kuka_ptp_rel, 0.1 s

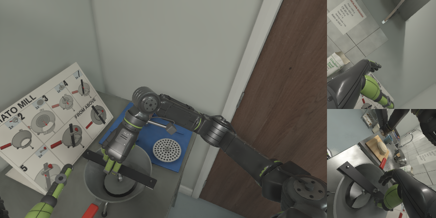R joints 69 33 -43 92 91 -89 -53, 515 -105 162, 28 6 -96, -15 99 2, 42, tips 15 18 124, 24 76 125, 7 75 125, -10 41 66, -21 39 59. L joints 58 30 -30 135 9 -78 132, 497 97 413, 64 -76 12, -75 -65 -10, 96, tips 15 12 123, 21 -106 124, 4 -106 125, -13 -107 122, -28 -104 102. Torso joints 429. Camera 239 135 727, 35 -64 -68, -84 -54 7

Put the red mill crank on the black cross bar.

R: PTP_REL {A1 1.66, A2 0.91, A3 0.19, A4 0.12, A5 -0.33, A6 -0.33, A7 2.68}
R: GRIP(33.2)
R: SET_thumb({thumb_x 0.5, thumb_y 1.8, thumb_z -0.6})
R: SET_index({index_x -0.1, index_y -0.9, index_z -0.5})
R: SET_middle({middle_x 0.4, middle_y -1.2, middle_z -0.6})
L: PTP_REL {A1 -0.05, A2 -0.02, A3 -0.05, A4 0.02, A5 -0.08, A6 0.01, A7 0.01}
